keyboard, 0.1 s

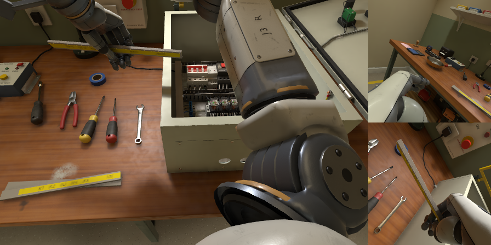R -159 290 402, 34 91 -22, -7 26 96, 0, tips 14 63 115, 22 48 123, 4 46 124, -12 47 122, -27 55 109. L -400 435 -163, 27 42 87, 92 14 -36, 96, tips 15 12 123, 21 -106 124, 4 -106 125, -13 -107 122, -28 -104 102. Camera 1281, 0 79 62, 100 0 0

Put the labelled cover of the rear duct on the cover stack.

R> a12 f4 s11
